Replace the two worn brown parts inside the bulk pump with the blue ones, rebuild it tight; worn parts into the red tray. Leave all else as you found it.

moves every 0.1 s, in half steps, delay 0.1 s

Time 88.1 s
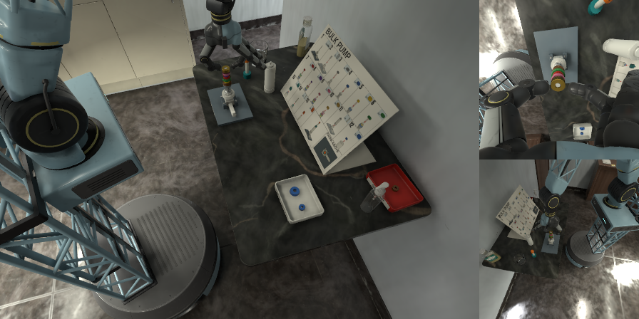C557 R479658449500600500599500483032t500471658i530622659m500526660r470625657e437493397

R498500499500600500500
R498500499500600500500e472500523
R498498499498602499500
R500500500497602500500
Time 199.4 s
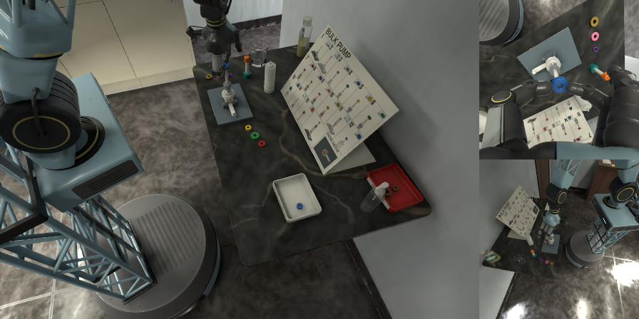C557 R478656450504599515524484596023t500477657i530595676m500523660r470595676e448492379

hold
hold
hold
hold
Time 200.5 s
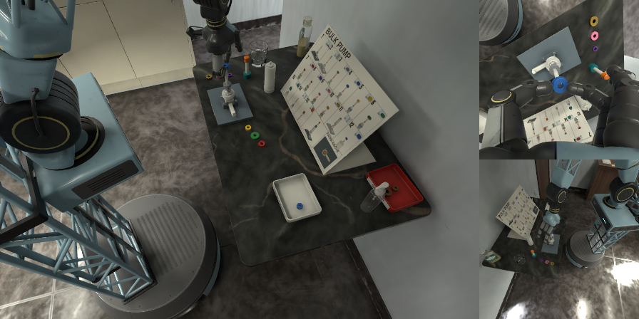C557 R478656449504599517524483596023t500477657i530595676m500523660r470595676e448492378

R500506500
hold
hold
hold
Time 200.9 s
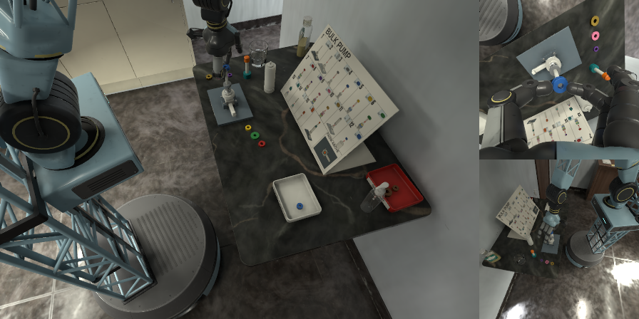C557 R478657449504599517524483596023t500477657i530595676m500523660r470595676e448493379

R498510499
R500524500
R500536500
R500544500
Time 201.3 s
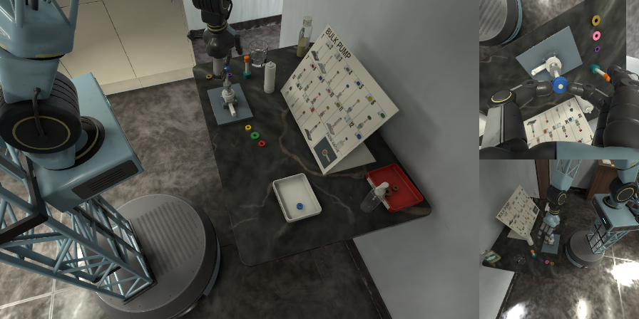C557 R478660449504599517524483596023t500477657i530595676m500523660r470595676e451495382

R500546500
R500544500
R501532498
R500520500t500502499m500495498
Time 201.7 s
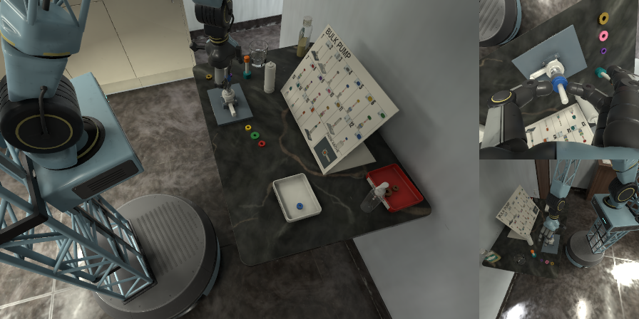C557 R478670449503599517524483596022t500477658i530595676m500523660r470595676e455499388

Rt500501500m500498500
Rt500499500m500501500
hold
Rt500498500m500502500
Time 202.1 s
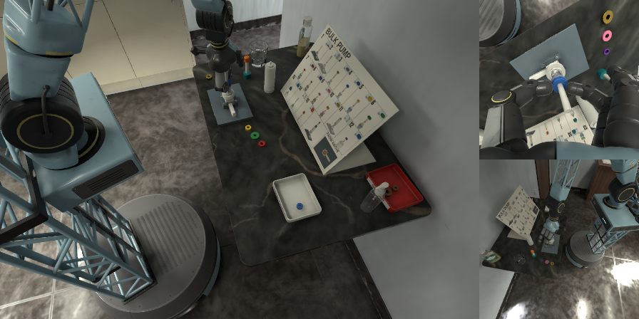C557 R478672449504599517524483596023t500477658i530595676m500523660r470595676e455500389

Rt500495500i500512494m500504500r500512494
Rt500495500i500520489r500517491
Rr500517490
Ri500515490r500516489
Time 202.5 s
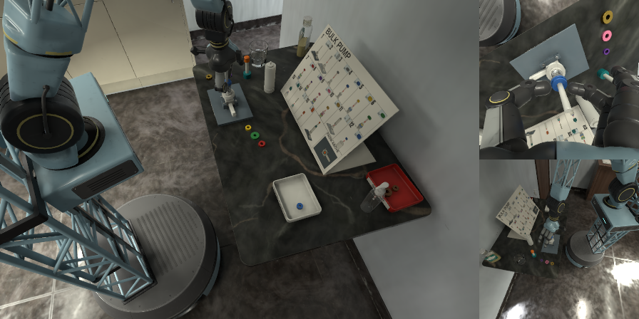C557 R478672449504599517524483596031t500472658i530608669m500526660r470607670e455500389

Ri500512491r500514489
Ri500510493
Ri500506495r500506495
hold
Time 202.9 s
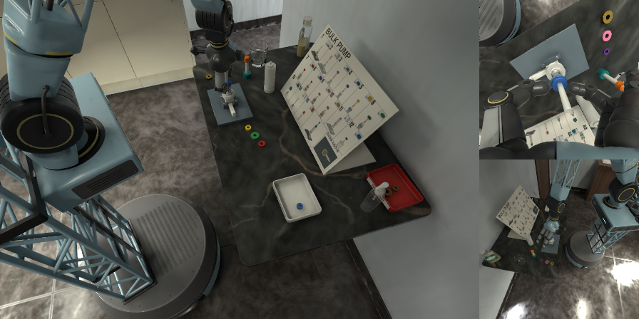C557 R478672449504599517524483596032t500471658i530624658m500527660r470622659e455500389

hold
R500490500i500504497
R500478500
R498456499i500503497
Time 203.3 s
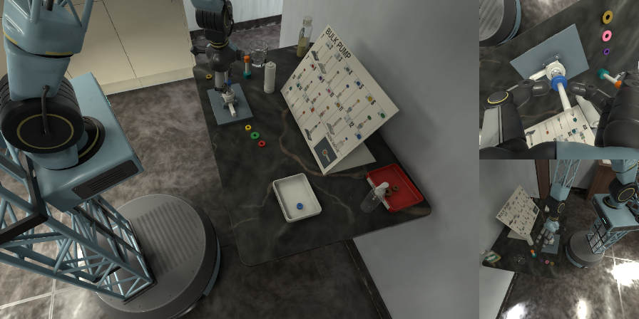C557 R478670449504599517524483596033t500471658i530623659m500527660r470624657e454499388

R498438499
R500424500
R501422498t500502500m500499500
R508438488499508502500t500505500m500495500
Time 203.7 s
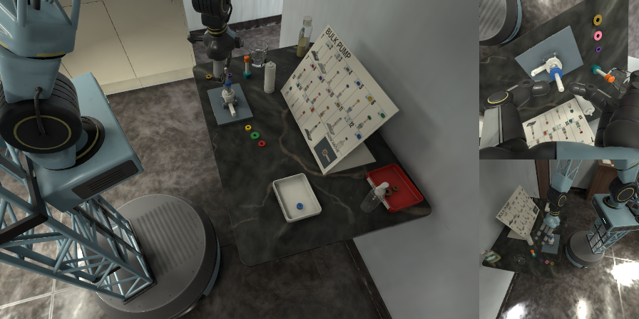C557 R478656449505598517524483596033t500471658i530625657m500527660r470624657e446491377

R515460476496518505500t500502499i500498502m500497499r500499501
R524488463493528508500t500500501i500500501m500499500r500501500
R531512452493534508500t500502500m500498500
R525522459495530506500t500500499i500499501m500498500r500499501
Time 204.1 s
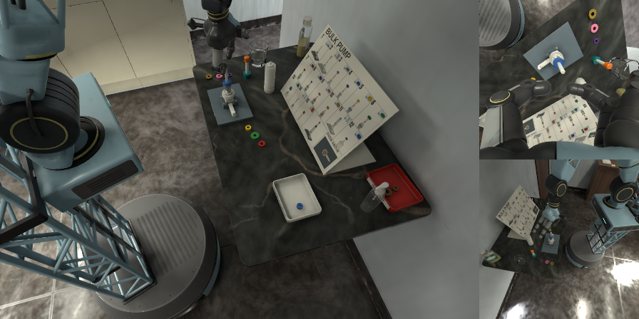C557 R482649443504599513539487591027t500473658i530625657m500524659r470625657e444489373

R519524469496522505500t500501500i500500499m500499501r500499500
R517530475496518502500i500501499m500499500
R518540473496518502500t500502500i500499500m500497499r500500499
R524560463495526503500t500500501i500503497m500499500r500504497
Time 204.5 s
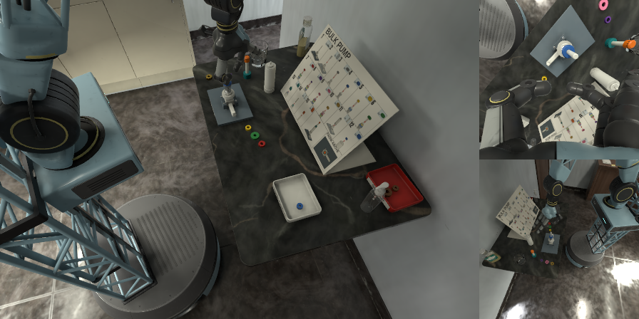C557 R486656436502600510555491583025t500474658i530622660m500522660r470620661e449492376

R532576451492536503500t500501500i500505496r500503497
R534586445492540503500i500503497m500501501r500503497
R533586447492540503500i500504496r500505496
R528574453492534501500r500505496
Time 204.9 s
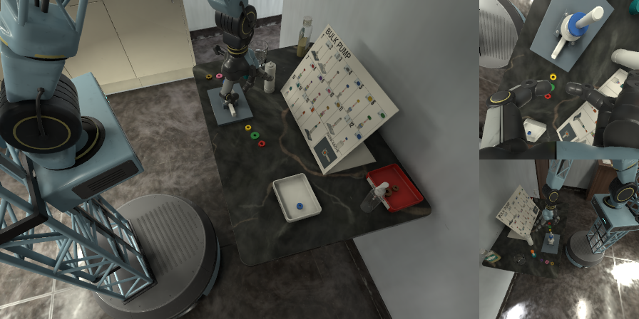C557 R493673425500600504575497566023t500475658i530623659m500521660r470618663e460501384

R523558464493526499500r500508493
R513548479496514499500r500504496
R506548490498506499500
R501544498
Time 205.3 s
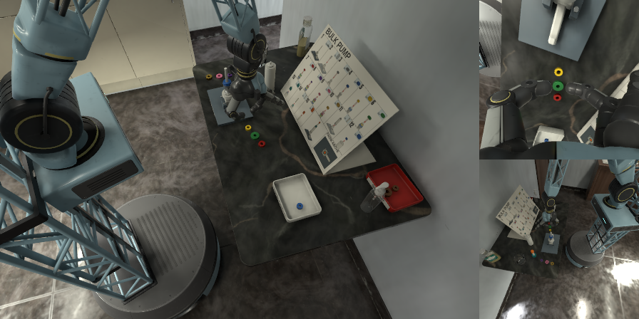C557 R497686418499600500585501552023t500475658i530625657m500521660r470624657e467509390

R500534500
R500520500
hold
hold
